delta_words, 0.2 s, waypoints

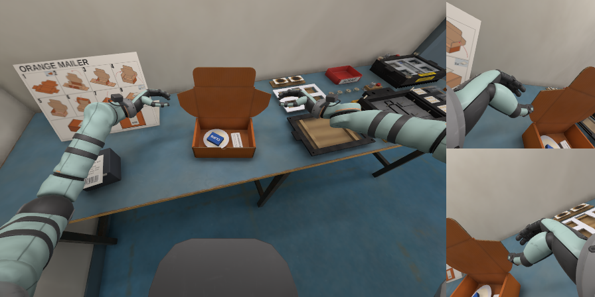R 218 374 471, -96 26 14, 14 0 99, 30, tips 13 18 104, 18 60 105, 3 61 106. L -210 375 471, 95 28 12, 12 1 -99, 29, tips 13 -18 104, 18 -60 105, 3 -60 105. Base. Head 0 46. Camera 553, 0 83 56, 100 0 0

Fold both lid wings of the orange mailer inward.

R right 1 open 1t500500500m500501500 L right 1 away 3 tipright 1 close 1t500499499i500500500m500500499 B500500501 E503497
